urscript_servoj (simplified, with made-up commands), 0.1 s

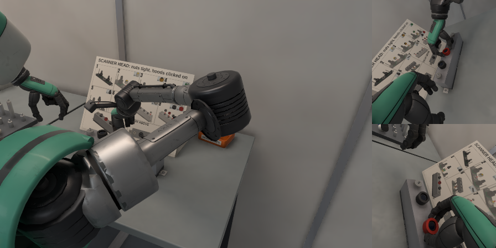R joints 118 33 -116 107 80 -39 35, 511 3 96, 1 -1 -100, 70 72 0, 28, tips 15 22 125, 24 66 126, 6 65 125, -10 42 56, -22 42 51. L joints 134 81 -121 127 98 -53 -2, 439 214 156, 0 0 -100, -70 71 0, 45, tips 15 -17 124, 24 -77 125, 6 -77 125, -10 -40 66, -22 -39 59. Torso joints 222. Base. Camera -133 -456 598, 82 30 -50, 37 -93 5
right: servoj([2.0583, 0.5796, -2.0268, 1.8622, 1.3880, -0.6727, 0.6115])
right: rq_move(180)
right: set_thumb([0.015, 0.022, 0.125])
right: set_index([0.024, 0.066, 0.126])
right: set_middle([0.006, 0.065, 0.125])
right: set_ring([-0.010, 0.042, 0.056])
right: set_little([-0.022, 0.042, 0.051])
left: servoj([2.3376, 1.4160, -2.1096, 2.2080, 1.7049, -0.9266, -0.0267])
left: rq_move(135)
left: set_thumb([0.015, -0.017, 0.124])
left: set_index([0.024, -0.077, 0.125])
left: set_middle([0.006, -0.077, 0.125])
left: set_ring([-0.010, -0.040, 0.066])
left: set_little([-0.022, -0.039, 0.059])
set_torso([0.222])
set_base([0.000, 0.000, 0.0000])

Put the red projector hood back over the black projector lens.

right: servoj([2.0556, 0.5774, -2.0282, 1.8599, 1.3885, -0.6734, 0.6110])
right: rq_move(174)
right: set_thumb([0.015, 0.021, 0.125])
right: set_index([0.024, 0.067, 0.126])
right: set_middle([0.006, 0.066, 0.125])
left: servoj([2.3366, 1.4150, -2.1102, 2.2071, 1.7048, -0.9256, -0.0270])
left: set_thumb([0.015, -0.016, 0.124])
left: set_index([0.024, -0.076, 0.125])
left: set_little([-0.021, -0.039, 0.059])
set_base([0.000, 0.000, -0.0003])
